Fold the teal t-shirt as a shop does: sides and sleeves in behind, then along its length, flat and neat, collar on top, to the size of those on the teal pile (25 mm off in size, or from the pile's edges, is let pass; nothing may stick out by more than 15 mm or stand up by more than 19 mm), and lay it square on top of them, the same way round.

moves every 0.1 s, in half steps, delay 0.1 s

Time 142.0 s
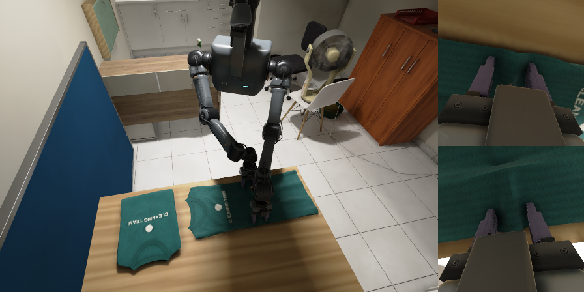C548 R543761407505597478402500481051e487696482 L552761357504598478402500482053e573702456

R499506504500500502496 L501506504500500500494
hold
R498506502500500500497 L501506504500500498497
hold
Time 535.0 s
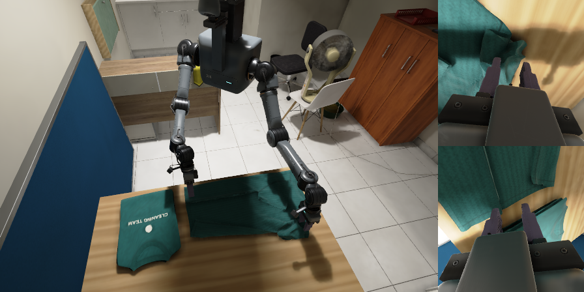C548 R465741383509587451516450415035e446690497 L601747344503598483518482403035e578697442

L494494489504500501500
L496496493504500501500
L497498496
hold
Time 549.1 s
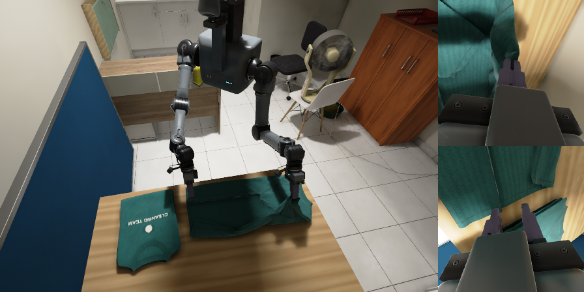C548 R465741383509587451516450415035e446690497 L589722368510583445515444419003e564720476

R493500504 L493500497500502500500 B500500504
R491500504500502500500 L489500494 B500499505
R488500502500502500500 L486500493500502502500 B500499506
R484500503500502500500 L484500493500504500500 B500499507
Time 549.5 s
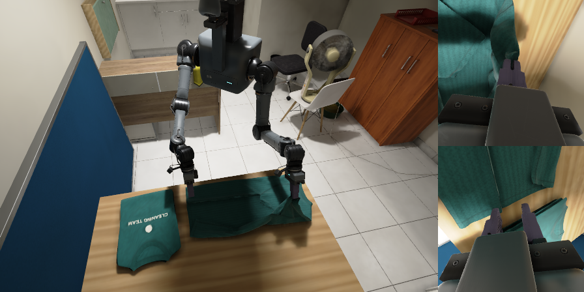C548 R465741383509587451516450415035e445691497 L589722368510583445515444419003e565720476

R485500505500504500500 L482500491500504500500 B500499508
R483500506500504500500 L480500490500504500500 B500499508
R479502506500504500500 L477500488500504500500 B501499509
R477500507500504500500 L475500487500504500500 B501499511
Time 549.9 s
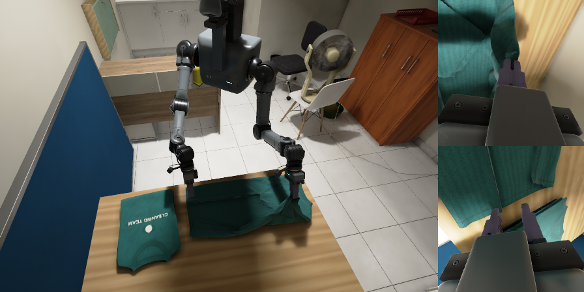C548 R465741383509587451516450415035e444692497 L588722368510583445515444419003e566720476

R477500507500504500500 L474500485500504500500 B500499512
R475500507500506500500 L475498487500504500500 B500499513
R473502510500506500500 L471498486500506500500 B500499514
R471498508500506500500 L466500482500506500500 B500499514
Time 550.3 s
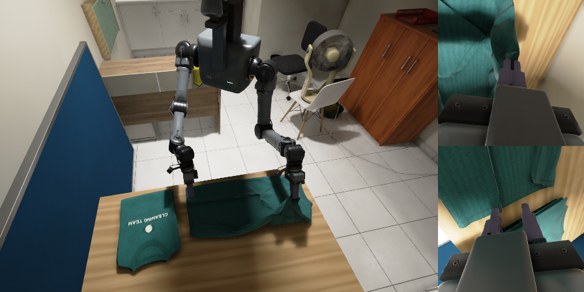C548 R465741383509587451516450415035e443694496 L589722368510583445515444419003e568719477

R467500509500506500500 L464500483500506500500 B500499515
R467500511500506500500 L464500483500508500500 B501498516
R467500511500506500500 L461500481500508502500 B501498517
R463500510500508500500 L459500480500508502500 B500498517
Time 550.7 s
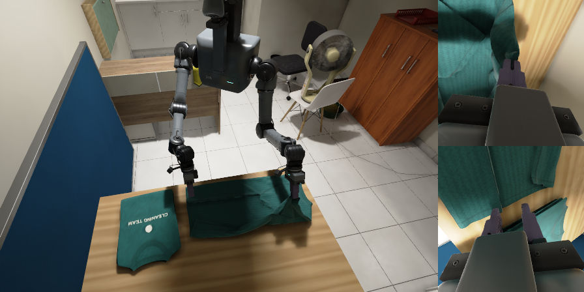C548 R465741383509587451516450415035e441697496 L589722368510583445515444418003e570718478

R462500512500508500500 L459500480500506500500 B500499518
R462500514500508500500 L458500482500508500500 B500499519
R462500512500508500500 L457500478500508500500 B500498520
R460500512500508500500 L452500477500508500500 B501498520
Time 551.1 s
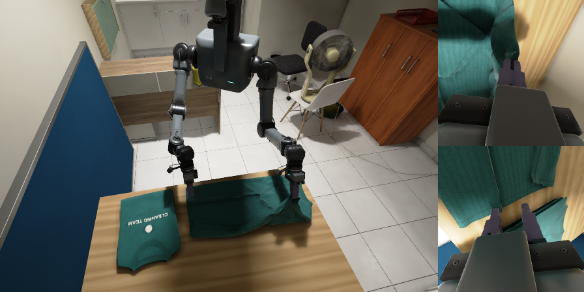C548 R465741383509587451515450415035e440699495 L589722368510583445515444418003e572717478

R456500513500508500500 L452500477500508500500 B501498521
R455500511500508500500 L452500475500508500500 B500498521
R458502513500508500500 L452498475500510500500 B500498522
R454500515500508500500 L450500477500510500500 B501498523
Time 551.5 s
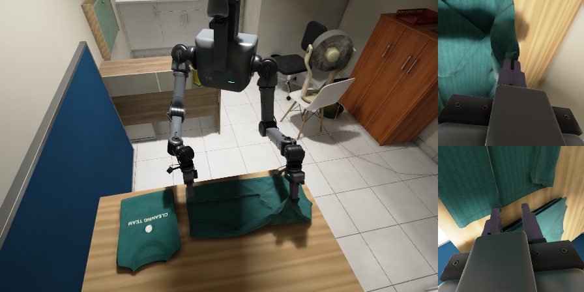C548 R465741383509587451516450415035e438702494 L588722368510583445515444418003e574716479

R454498515500510500500 L448500476500510500500 B501497523
R452500514500510500500 L448500474500510500500 B500497523
R452502514500510500500 L446500474500510500500 B500498523
R452502516500510500500 L446500474500508500500 B501498524
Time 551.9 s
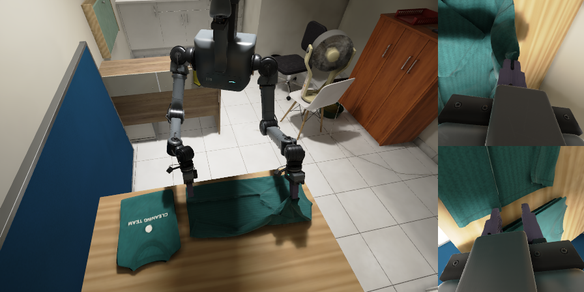C548 R464741383509587451516450415035e437705494 L588722368510583445514444418003e575714480

R454500514500510500500e492514522 L447498472498508500500 B501498524
R452498514500508500500 L445500472500510502500 B500498524
R451500518500508500500 L444500475500512502500 B500498524
R450502516500510500500 L444502477500510500500e494490481 B501498524
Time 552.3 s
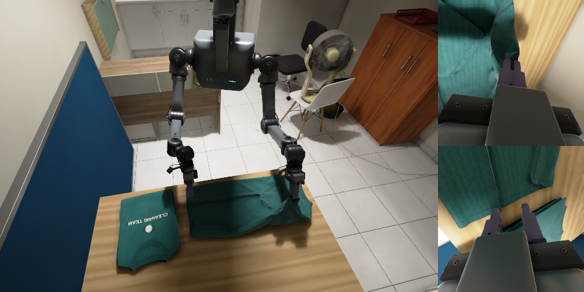C548 R465741383509587451516450415035e437708493 L588722368510583445515444418003e577712481

R450500514500510500500 L443500473500510500500 B501497525
R452498514500510500500 L447498472500510500500 B500497525
R450500516500510502500 L443500473500510500500 B500498524
R448502517502510502500 L444502475500510500500 B501498524
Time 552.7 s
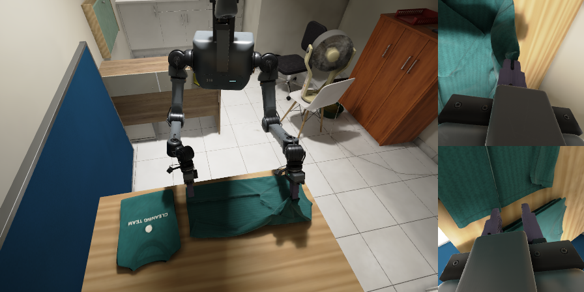C548 R465741383509587451516450415035e437711492 L588722368510583445515444418003e578710482

R452500514500510500500 L446498474500510500500 B501498525
R454498514500510500500 L445498472500510500500 B500498524
R452500516500510500500 L446500474500510500500 B500498524
R452502516500510500500 L446502476500510500500 B501497524
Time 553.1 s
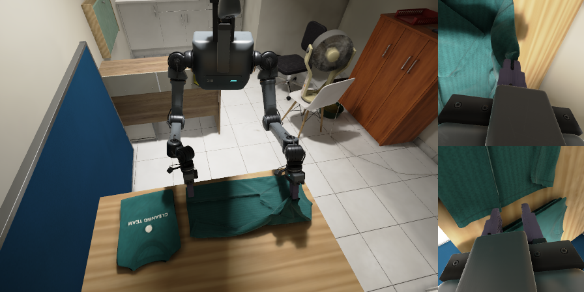C548 R465741383509587451516450415035e437713491 L588722368510583445515444418003e579707483

R452500514500510500500 L448500474500508500500 B501497523
R451498512500508500500 L447498472498508500500 B500498523
R454500514500508500500 L448500476500510500500 B500498523
R458502517500510500500 L451500479500510500500 B501498522
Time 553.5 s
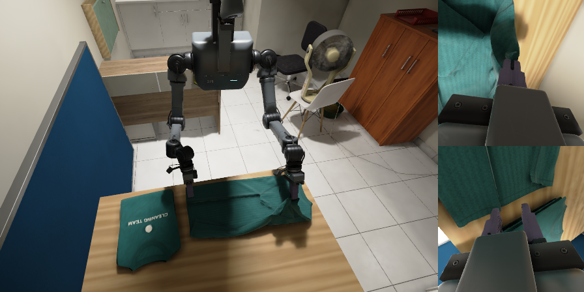C548 R464741383509587451516450415035e438715490 L588722368510583445515444419003e579705484

R456500515500510500500 L450500477500510500500 B501498521
R455498511500508500500 L452498475500508500500 B500498521
R460500512500508500500 L454498477500508500500 B500498521
R460502514500508500500 L457502480500508500500 B501498520
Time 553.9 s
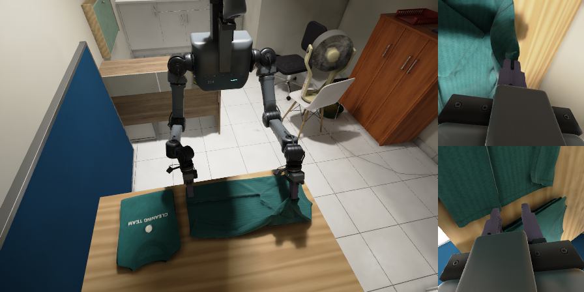C548 R464741383509587451516450415035e439717490 L588722368510583445515444418003e578702485

R460500512500508500500 L455500479500508500500e491486484 B501498520
R461498510500508500500 L455498479500508502500e492486483 B500498519
R466500511500508500500 L461500479500508502500e489488484 B500498518
R466502513502506500500 L461502481500506500500 B500499517
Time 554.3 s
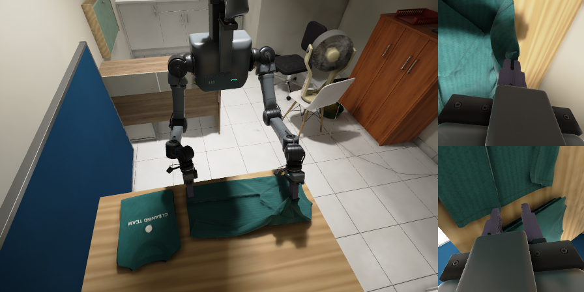C548 R464741383509587451515450415035e440719489 L588722368510583445515444418003e579699485

R465500509500506500500 L461500481500506500500 B500499517
R469500508500506500500 L466498482500506500500 B501498516
R469500508500506502500 L466500484500506500500 B501498515
R471500508500506500500 L466500484500506500500 B500499514
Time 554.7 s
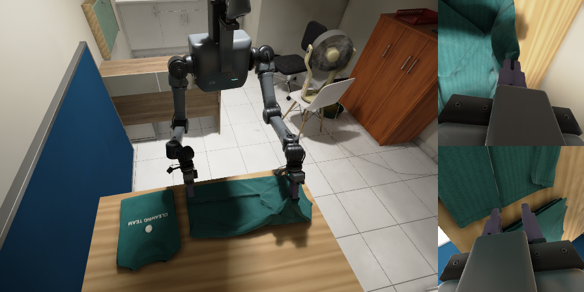C548 R465741383509587451516450415035e443720488 L588723368510583445515444418003e578697486

R473500508500506500500 L471498486500506500500 B500499513
R477500509500506500500 L473500487500506500500 B500499513
R475500507 L475500487500504500500 B500499512
R477500507500504500500 L477500488500504500500 B500499511
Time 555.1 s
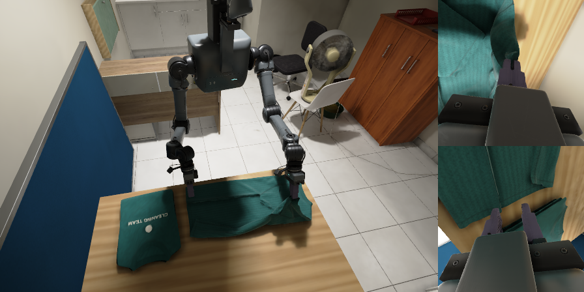C548 R465741383509587451515450415035e444721488 L588722368510583445515444418003e577694486

R481500506500504500500 L480500490500504500500 B500499509
R483500506500504500500 L480498490500504500500 B500499508
R484500503 L482500491 B501499508
R486500503500502500500 L486502493500502500500 B501499507
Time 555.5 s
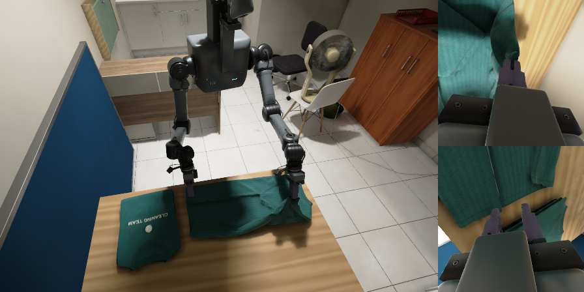C548 R464741383509587451516450415035e446721488 L588722368510583445515444418003e577693487

R490500502500502500500 L489500494 B500500506
R493500504500502500500 L489498496500502500500 B500500504
R493500506500502500500 L491500498500502500500 B500500503
R494500501 L495500495 B500499503
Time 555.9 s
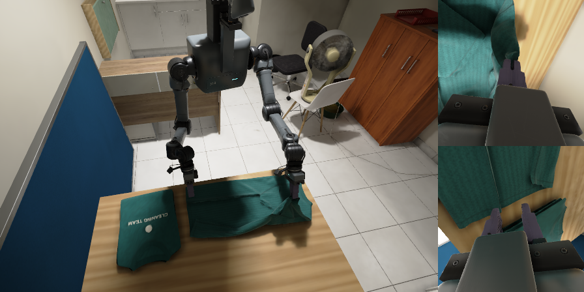C548 R465741383509587451516450415035e447721488 L588722368510583445515444418003e577692487

L497500496
hold
hold
hold
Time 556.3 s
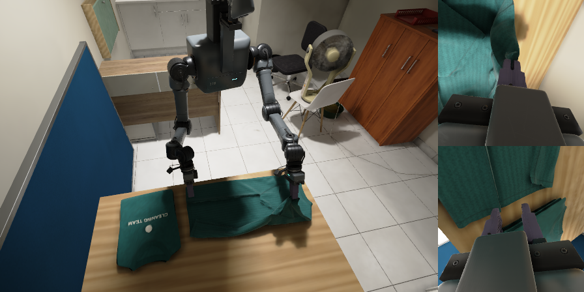C548 R465741383509587451516450415035e447721488 L588722368510583445515444418003e576692487

R500500500
hold
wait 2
R501500496502500502500
R504500489506500501500
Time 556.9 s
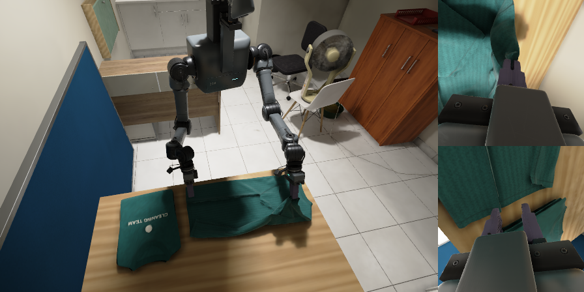C548 R465741383509587451516450415035e447721488 L588723368510583445515444418003e576692487

R508502478511500502500
R510502469515500503500
R511504465517500505500
R513508463519500504500
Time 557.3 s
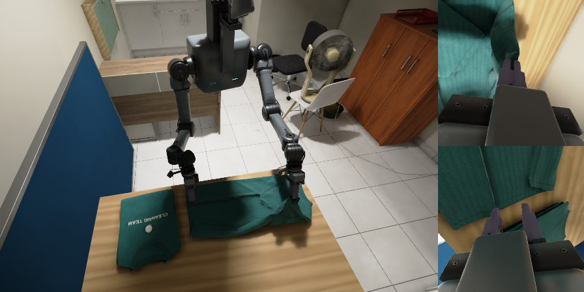C548 R466742378508591460517459410035e453719480 L588722368510583445515444419003e576692487

R512510461521502504500
R513510463521502504500
R513510465519500504500
R513512465519500504500
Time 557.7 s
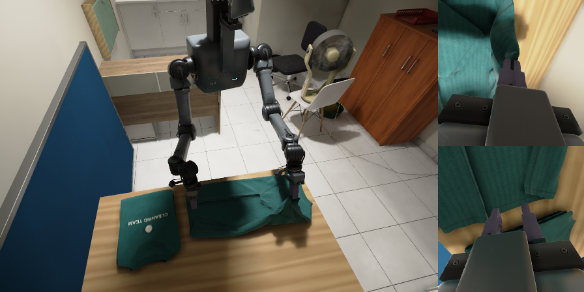C548 R469744369505597475517474405035e456712466 L588722368510583445515444419003e576692487

R514514467521500504500
R514516467521500504500
R514518467519500504500
R514522469517500505500
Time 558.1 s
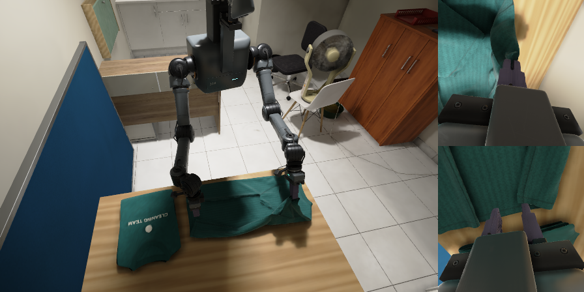C548 R473748362502600491518491402035e455701452 L588722368510583445515444419003e576692487

R513522473517500503500
R510520478515500503500
R507516484511500502500
R505510493506500501500
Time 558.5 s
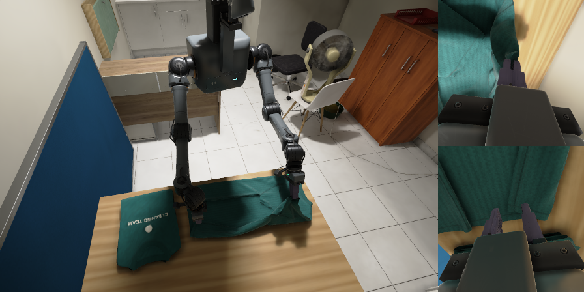C548 R475752356499600503518503402035e454686439 L588722368510583445515444419003e576692487

R502506498
hold
hold
hold
R500502500500506500500
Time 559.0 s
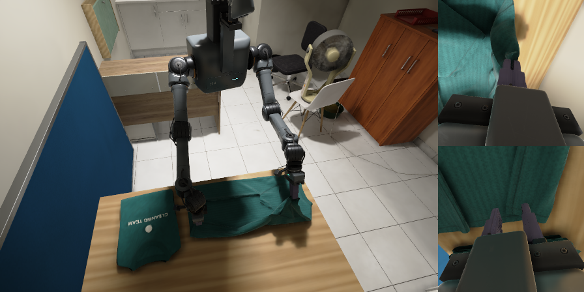C548 R475753355499600505518505402035e455681436 L588723368510583445515444418003e576692487

R500506500500514500500
R498510498500524500500
R495514497498532500500
R497516496498534500500
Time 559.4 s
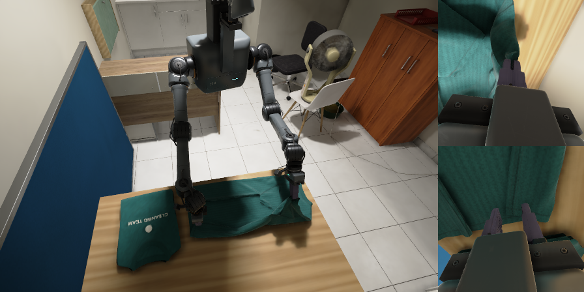C548 R475754355500600505508505400035e455682436 L588722368510583445515444419003e576692487

R498516498498532500500
R500514498498522500500
R500516500498512500500
R500516500
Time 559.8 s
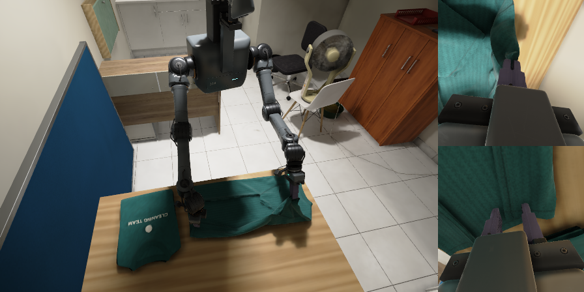C548 R474758355500600504485504401035e455684437 L588722368510583445515444419003e576692487

R498516500
R498510498
R500508500500500500496
R502504498
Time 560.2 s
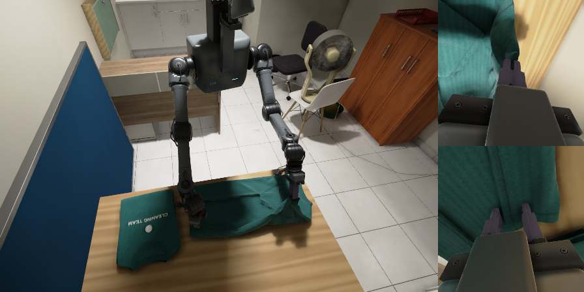C548 R474761355500600503483503401035e455683437 L588722368510583445515444419003e576692487

R499500496500500500495
R499498496
R499500496
R499500496500500500495
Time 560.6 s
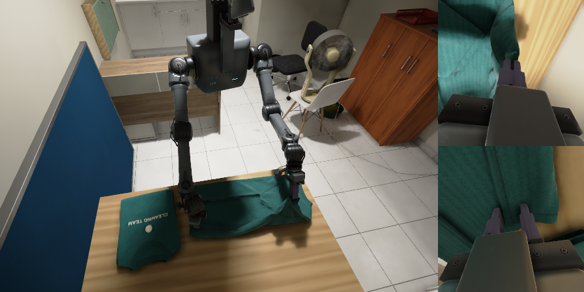C548 R474761354500600503483503402030e455681436 L588722368510583445515444419003e576692487

hold
R499500496500500500495
R499500496
R499498496500500500495
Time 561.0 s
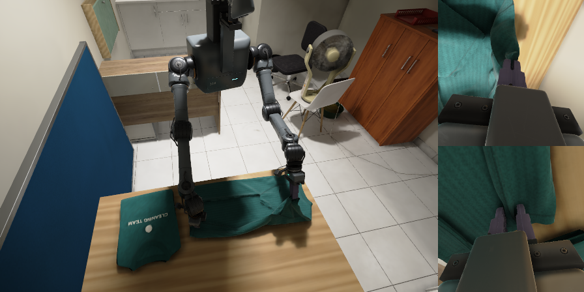C548 R474762353500600503483503402021e456679435 L588723368510583445515444418003e576692487

R499500496
R499500496500500500496
R501500496
R499500496500500500497e507484493
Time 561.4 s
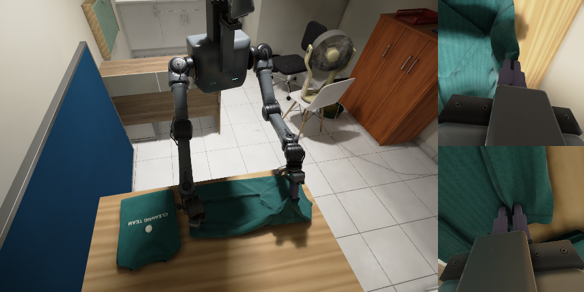C548 R474761352501600503483503401012e456676434 L588722368510583445515444419003e576692487

R501498494e511482494
R501500494500500500497e515480493
R500500498e513482493
Re508498498
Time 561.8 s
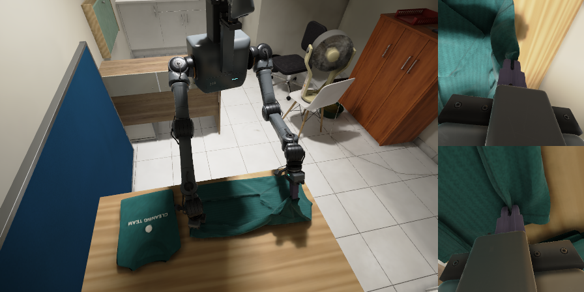C548 R474761351501600503483503402004e459672432 L588723368510583445515444418003e576692487

R498500500e503514505
R498500500500500500497e499516506
Re498506502
hold
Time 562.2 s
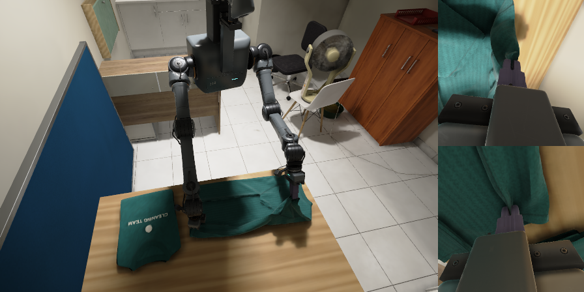C548 R474761351501600504483504401003e460673433 L588723368510583445515444418003e576692487

R500502500500500500505
hold
hold
R498500500
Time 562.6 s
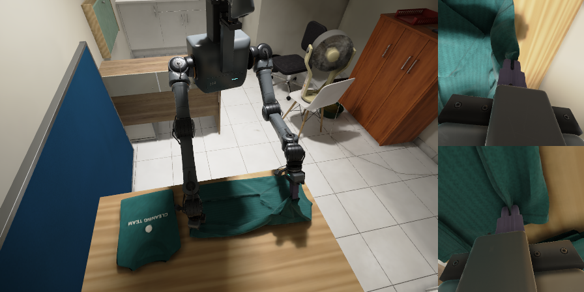C548 R474761351501600503483503401003e459673432 L588722368510583445515444419003e576691487

hold
hold
hold
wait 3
R500500498498498500500e498526511
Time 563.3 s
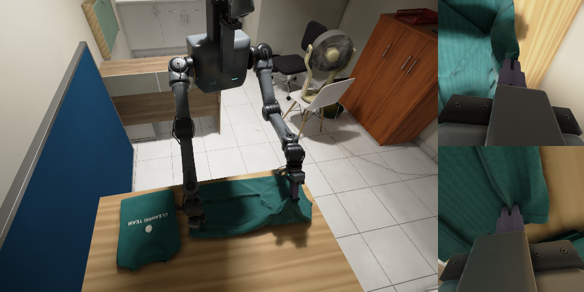C548 R474761351501600504483504402003e459673432 L588722368510583445515444419003e576691487

R498496498496496501500
R496494501496494501500
R494490501496492501500
R492488500494492501500
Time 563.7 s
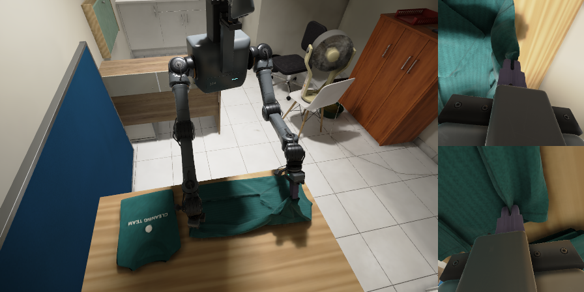C548 R473760351500600501487501401003e459681436 L588723368510583445515444418003e576692487

R492490502494494501500
R495492503496494501500
R496492501496496501500
R498496498498498500500
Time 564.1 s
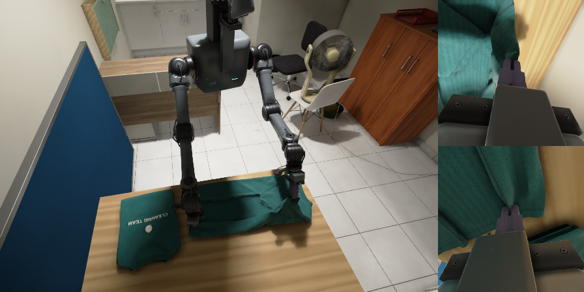C548 R471757351500600497491497400003e457688441 L588723368510583445515444418003e576692487

R498500500
hold
hold
hold
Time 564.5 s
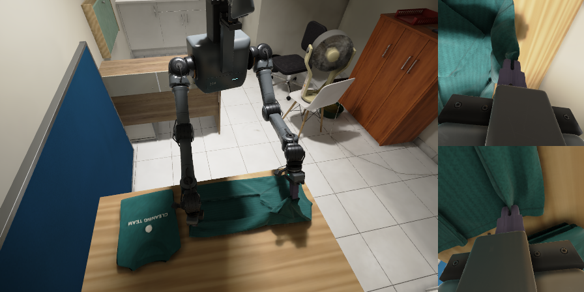C548 R471757351499600497492497400003e456689441 L588722368510583445515444419003e576692487

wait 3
L499502504
R500498500498498500500 L498502509502500500500
R498498502 L497506515504500501500
R496498503500496500500 L496508519504500501500
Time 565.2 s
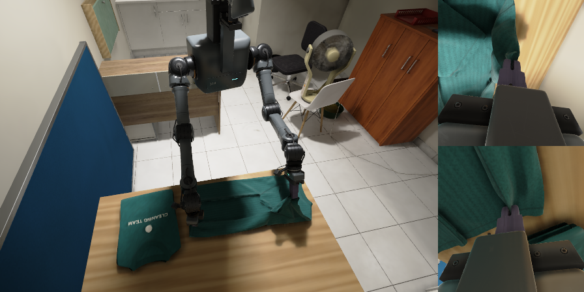C548 R471757351499600496492496400003e456690442 L588723369510583445515444418003e576692488

R495496503500496500500 L495512526506500501500
R493494504498496500500 L494516532508500500500
R493496506498494498500 L495518534509500502500
R495498505498494498500 L495520536509500502500
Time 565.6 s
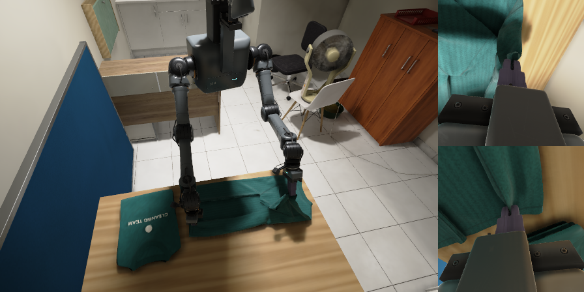C548 R470756352499600495495495400003e456692443 L587725374510586449516448416003e576696491

R495498503498494500500 L493520536509500502500
R496498503496494501500 L493520534509500502500
R495500503496494501500 L494524532509500502500
R495502505498492500500 L495526534511500502500
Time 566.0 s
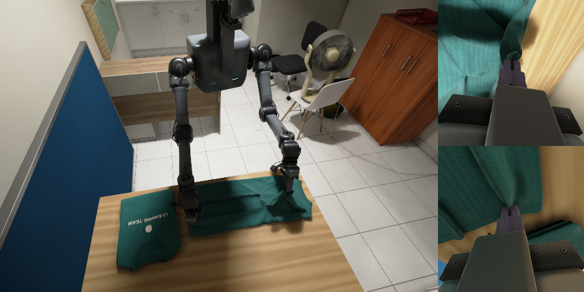C548 R469755353500600493500493400003e454695446 L586730382508589455516454413003e574701495

R495500503496492499500 L495526534511500502500
R495500503496494499500 L494526530511500502500
R497502505496494501500 L494530530511500502500
R499502504496494501500 L495530527511500502500
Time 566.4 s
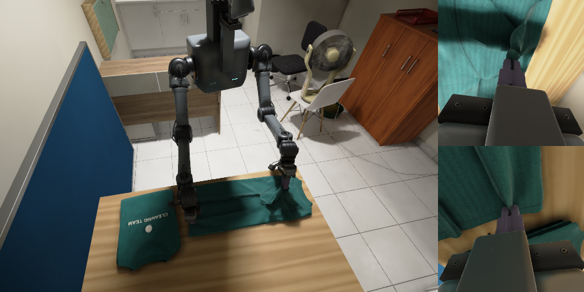C548 R468756354501600490505490401003e453698448 L585735389507592462517461409003e573704498

R497504505496494499500 L497530525511500502500
R496504503496494499500 L497530523511500502500
R496504503496494499500 L494532522511500502500
R498504502496496499500 L496532519511500502500
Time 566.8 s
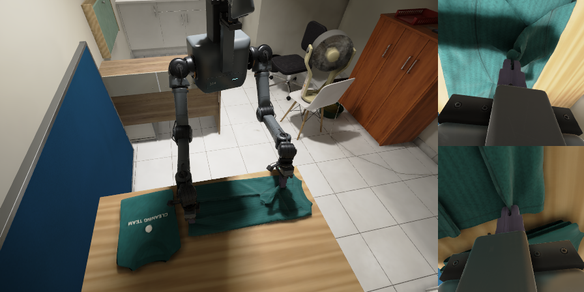C548 R467756354501599487510487401003e453700451 L584742395506595469517469407003e572706500

R498504502496496501500 L497532517511500502500
R498506502496496501500 L499530515509500502500
L498524511506500501500
R498504500498498498500 L498520509506500501500
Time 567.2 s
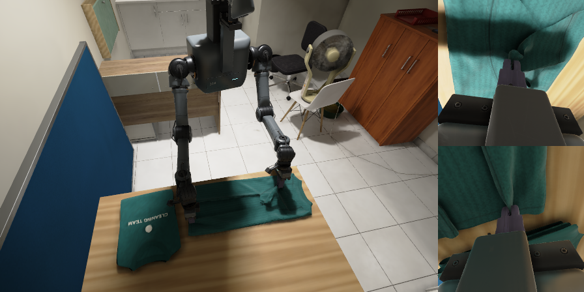C548 R467757355502599484513484402003e452703453 L583749399504597476518476405003e571706501

R500502500 L501514506
L500508502
R500502500500498500500
R500502500
